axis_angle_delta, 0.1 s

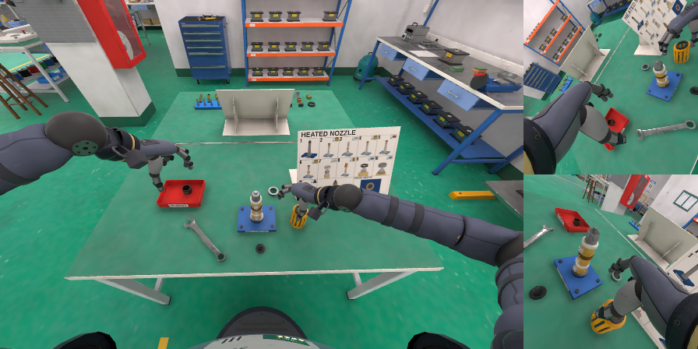R 482 -99 126, 3 27 -96, 80 58 18, 80, tips 15 -1 125, 23 94 126, 6 94 125, -10 40 66, -21 39 60. L 466 239 309, 0 0 -100, -87 49 0, 80, tips 15 1 125, 24 -94 126, 6 -94 125, -10 -41 67, -21 -39 60. Base. Head 0 48. Camera 129 0 685, 67 0 -74, 0 -100 0

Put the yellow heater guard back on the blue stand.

right position: 0.1 -1.1 0.0; rotation: -0.36 -0.05 0.93 9.7; gripper: 8.0; thumb: 0.0 0.0 0.0; index: 0.0 0.0 0.0; middle: 0.0 0.0 0.0; ring: 0.0 0.0 -0.1; little: -0.1 0.0 -0.1
left position: 0.0 0.0 0.0; thumb: 0.0 0.0 0.0; index: 0.0 0.0 0.0; middle: 0.0 0.0 0.0; ring: 0.0 0.0 0.0; little: 0.0 0.0 0.0
